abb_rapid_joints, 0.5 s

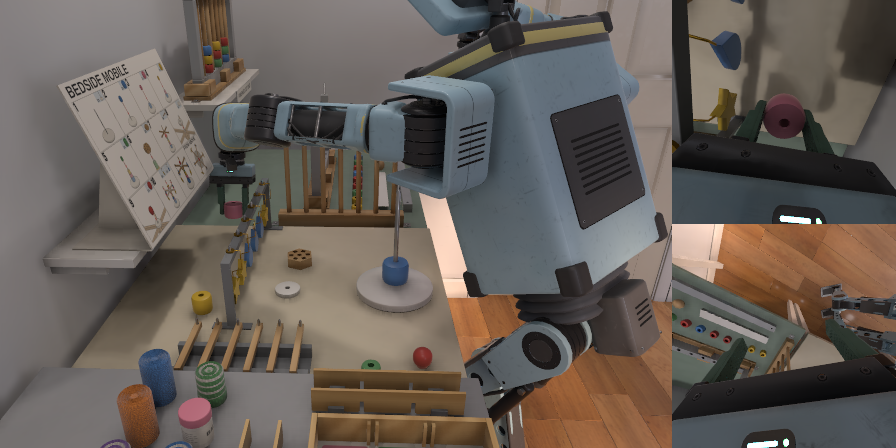R joints 148 64 -101 121 -70 97 -31, 404 -298 322, 0 0 -100, -100 3 0, 110. L joints 115 24 -115 45 -78 81 -24, 640 331 81, -13 14 -98, 69 73 1, 49. Torso joints 404. Base. Camera -527 934 653, 70 -57 -43, -64 -77 -1
T_ROB_R: MoveAbsJ [147.7,63.7,-100.9,121.0,-69.9,97.4,-30.9], vmax, fine, tool0;
T_ROB_R: g_MoveTo 110.0;
T_ROB_L: MoveAbsJ [115.5,24.4,-115.0,44.8,-77.5,81.0,-24.3], vmax, fine, tool0;
T_ROB_L: g_MoveTo 49.0;
Set_torso [404.1];
Set_base [0.0,0.0,0.0];

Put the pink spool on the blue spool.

T_ROB_R: MoveAbsJ [147.7,63.8,-100.9,121.1,-69.9,97.4,-30.9], vmax, fine, tool0;
T_ROB_L: MoveAbsJ [124.2,29.3,-112.2,55.3,-76.5,85.5,-19.3], vmax, fine, tool0;
T_ROB_L: g_MoveTo 39.1;
Set_base [-0.1,0.0,0.0];
